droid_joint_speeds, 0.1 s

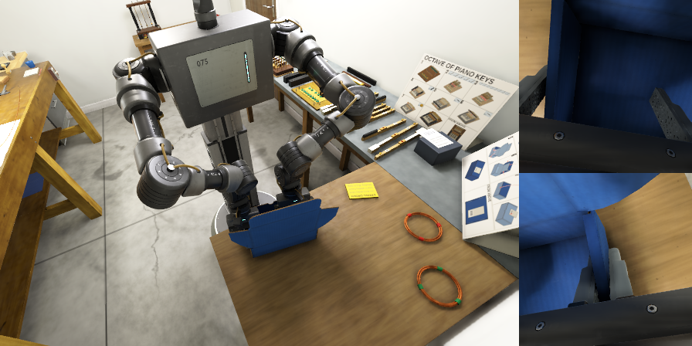R joints 78 8 -125 106 -71 -49 25, 479 -134 849, 50 -10 -86, -19 -98 1, 10. L joints 75 8 -109 97 -68 -36 -19, 486 55 859, 31 -3 -95, -26 -96 -6, 110. Torso joints 840. Base. Camera 887 -210 1632, -64 24 -73, 44 89 -10

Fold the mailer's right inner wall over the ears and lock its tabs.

[0.04, 0.03, 0.02, 0.07, -0.05, 0.01, 0.04, 0.92, 0.75, -0.09, -0.23, 0.56, -0.14, 0.51, 0.81, 0.00, -0.009, 0.000, 0.000, 0.00]
